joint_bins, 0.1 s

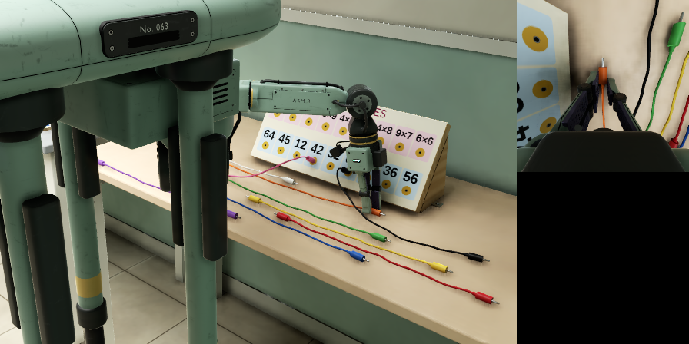R joints -49 89 91 104 -94 -80 32, 731 -69 21, 2 -19 -98, -100 -7 0, 13. Torso joints 615. Base. Camera -395 -631 636, 72 57 -40, 63 -77 3

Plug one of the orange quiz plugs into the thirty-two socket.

127 131 125 129 126 125 125 0 128 128 128 128
